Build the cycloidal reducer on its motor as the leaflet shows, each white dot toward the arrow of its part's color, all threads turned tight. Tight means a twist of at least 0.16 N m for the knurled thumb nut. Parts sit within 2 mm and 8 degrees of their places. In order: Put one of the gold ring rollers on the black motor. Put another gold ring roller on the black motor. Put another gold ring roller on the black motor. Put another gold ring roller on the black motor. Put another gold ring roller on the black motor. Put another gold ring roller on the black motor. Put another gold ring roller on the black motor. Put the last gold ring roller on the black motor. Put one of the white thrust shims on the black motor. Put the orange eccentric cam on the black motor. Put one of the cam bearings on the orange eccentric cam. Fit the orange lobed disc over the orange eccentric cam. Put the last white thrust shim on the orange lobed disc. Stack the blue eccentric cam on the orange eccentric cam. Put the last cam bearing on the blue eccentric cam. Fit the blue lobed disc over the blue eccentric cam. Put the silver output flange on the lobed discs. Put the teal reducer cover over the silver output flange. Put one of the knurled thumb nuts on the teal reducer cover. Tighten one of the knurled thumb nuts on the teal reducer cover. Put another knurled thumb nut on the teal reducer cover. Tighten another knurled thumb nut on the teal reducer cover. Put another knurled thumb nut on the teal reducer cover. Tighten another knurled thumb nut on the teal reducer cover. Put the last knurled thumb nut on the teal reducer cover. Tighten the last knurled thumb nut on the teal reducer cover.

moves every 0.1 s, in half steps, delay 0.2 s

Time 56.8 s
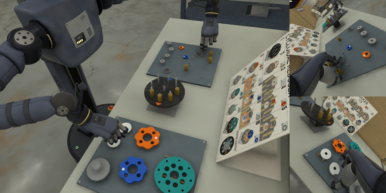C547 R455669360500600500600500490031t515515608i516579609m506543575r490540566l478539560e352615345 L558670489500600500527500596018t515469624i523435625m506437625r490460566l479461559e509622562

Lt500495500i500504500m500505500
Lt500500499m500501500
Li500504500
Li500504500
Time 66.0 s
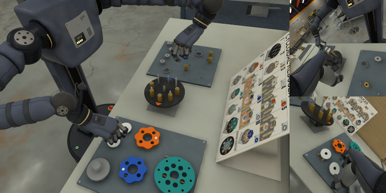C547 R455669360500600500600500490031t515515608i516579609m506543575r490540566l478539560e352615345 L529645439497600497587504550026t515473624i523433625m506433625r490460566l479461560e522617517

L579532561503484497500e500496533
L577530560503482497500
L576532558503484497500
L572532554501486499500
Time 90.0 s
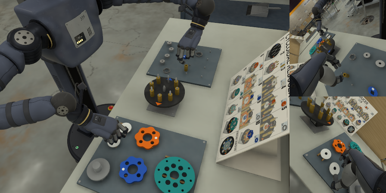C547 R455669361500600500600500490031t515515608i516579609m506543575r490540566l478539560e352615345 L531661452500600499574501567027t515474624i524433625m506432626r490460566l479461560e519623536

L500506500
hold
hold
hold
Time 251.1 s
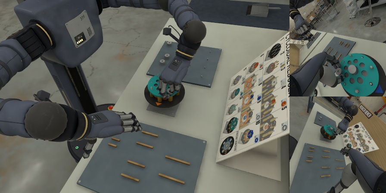C547 R465629333500600500578500563096t515474615i521619615m504621617r488621613l472617592e375594341 L509648394500600500572500570031t517477624i523431625m506431625r490457560l478460554e515606485

L500478500r500500502l500501504
L501456504500498500500r500500502l500500502
L503444524500492500500e510464529
L503446551500484500500
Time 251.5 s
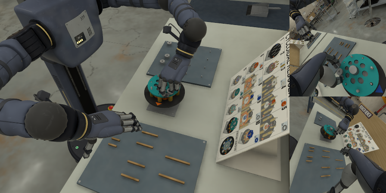C547 R465629333500600500578500563096t515474615i521619615m504621617r488621613l472617592e375594341 L509644394500600500571500570031t515476624i524430625m507430625r490459564l478461559e515604485

L505468578500480500500r500501501
L506492597500480500500
L507506604500478500500e520500622
L505510605501478501500e510498622
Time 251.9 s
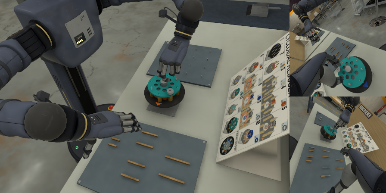C547 R465629333500600500578500563096t515474615i521619615m504621617r488621613l472617592e375594341 L510637409501600500561500579031t515476624i524430625m507430625r490460566l478461560e520600504

L505512605501480501500e500498618
L507512604501480501500
L507518601501478501500
L507524601500478500500
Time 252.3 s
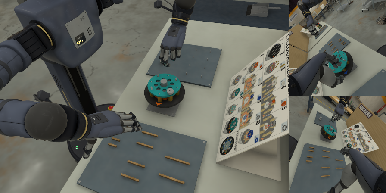C547 R465629333500600500578500563096t515474615i521619615m504621617r488621613l472617592e375595341 L511639431501600500548500588031t515476624i524430625m507430625r490460566l478461560e521600530

L507528601500480500500
L506528599501480501500
L506528599501480501500e452510602
L506530599500480500500
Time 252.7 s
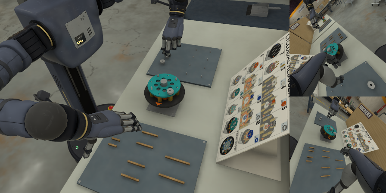C547 R465629333500600500578500563096t515474615i521619615m504621617r488621613l472617592e375595341 L512645453500600500533500594031t515476624i524430625m507430625r490460566l478461560e514604553

L506530599500480500500
L504528601501478501500
L507528601501478501500
L507528601501480499500
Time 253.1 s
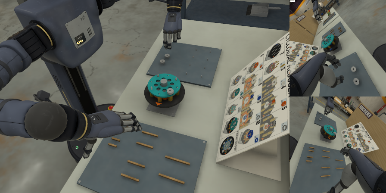C547 R465629333500600500578500563096t515474615i521619615m504621617r488621613l472617592e375595341 L514651475500600499518501598031t515476624i524430625m507430625r490460566l478461560e500607574

L504528598503480500500
L506528594501480501500
L505530581500482500500
L505532565500486500500
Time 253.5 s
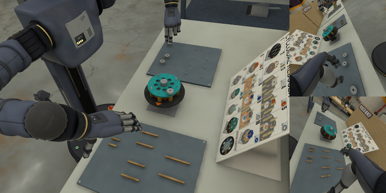C547 R465629333500600500578500563096t515474615i521619615m504621617r488621613l472617592e375595341 L515658498500600500501500600031t515476624i524430625m507430625r490460566l478461560e481609590

L503532540501488501500
L502530517501490501500
L501522504
L501512501
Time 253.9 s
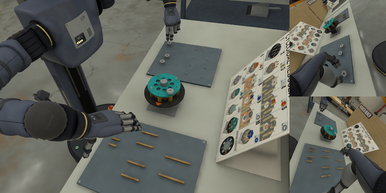C547 R465629333500600500578500563096t515474615i521619615m504621617r488621613l472617592e375595341 L516664506500600500493500600031t515476624i524430625m507430625r490460566l478461560e472609594

hold
hold
hold
L500518497
L501534499
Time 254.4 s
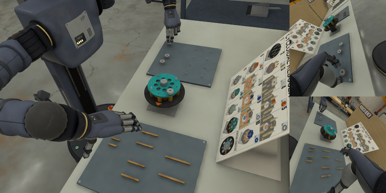C547 R465629333500600500578500563096t515474615i521619615m504621617r488621613l472617592e375595341 L516666506500600500492500600031t515476624i524430625m507430625r490460566l478461560e472608594

L501536499
L500526500
L499514501500500497500
hold
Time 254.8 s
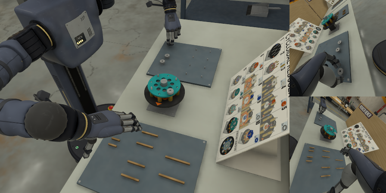C547 R465629333500600500578500563096t515474615i521619615m504621617r488621613l472617592e375595341 L516672505499600500492500600031t515476624i524430625m507430625r490460566l478461560e474608594

hold
L500500500t500497500i500504500m500504500
Lt500496500i500505500m500505500
Li500505500m500505500
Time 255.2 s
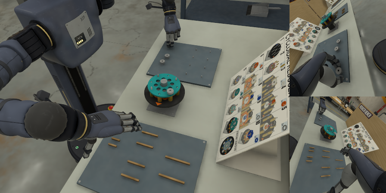C547 R465629333500600500578500563096t515474615i521619615m504621617r488621613l472617592e375595341 L516673506501600500492500600031t515476624i524430625m507431625r490460566l478461560e473608594

Lt500497500i500505500m500505500
Lt500497500i500505500m500505500
Lt500497500i500506500m500505500
Lt500499500i499502500m500501500
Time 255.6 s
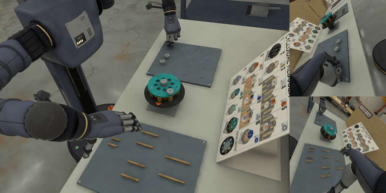C547 R465629333500600500578500563096t515474615i521619615m504621617r488621613l472617592e375595341 L516673506501600500492500600021t516472624i524436626m507437625r490460566l478461560e473608594

Lt500494499i499503499m499502499r500500499l501500499
Lt501489497i499504498m499504498r500500497l501500497
Lt501486496i499506497m500505497
Li499506498r500500497l501500497
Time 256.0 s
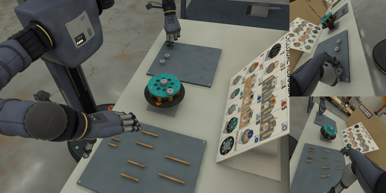C547 R465629333500600500578500563096t515474615i521619615m504621617r488621613l472617592e375595341 L516673506501600500492500600018t515471624i524438626m506439625r490460564l479461558e473608594

Li499508498m500506498r500500497
Ll501500498
Lr500500497l500500498
hold
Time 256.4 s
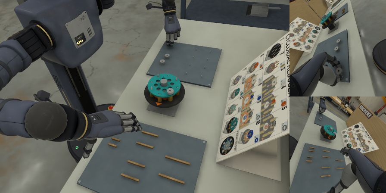C547 R465629333500600500578500563096t515474615i521619615m504621617r488621613l472617592e375595341 L516673506501600500492500600017t515470624i524438626m506439625r490460561l479461555e473608594

L500498500t501487497r500499497l500500498
L500480500500498500500
L499456496500494500500
L495440473500484500500r500499498l500499499
